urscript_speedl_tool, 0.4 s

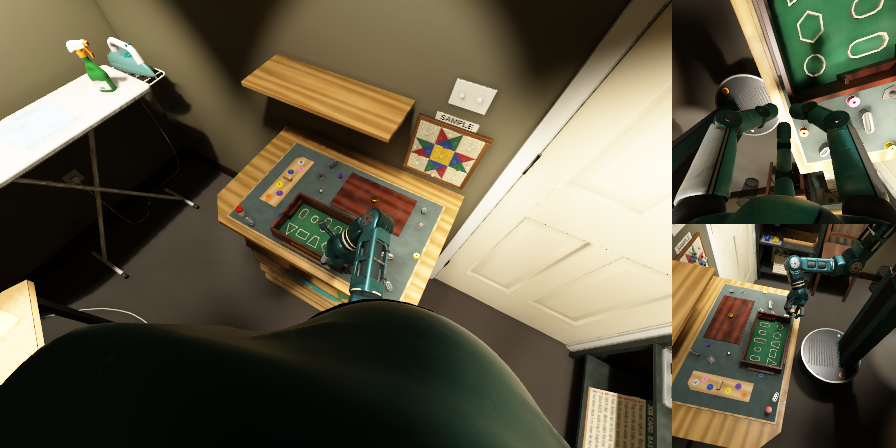R 9 804 343, -9 100 4, 98 8 19, 17, tips 0 -17 153, 14 8 152, -14 8 153. Base. Camera 918, 0 86 52, 100 0 0

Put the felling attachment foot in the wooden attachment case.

speedl(in_tool([-0.019, 0.135, 0.088, 0.07, 0.03, -0.10]), a=5)
rq_move(226)
set_thumb([0.000, 0.000, 0.000])
set_index([0.000, 0.000, 0.000])
set_middle([0.000, 0.000, 0.000])
set_base([0.000, 0.000, 0.000])
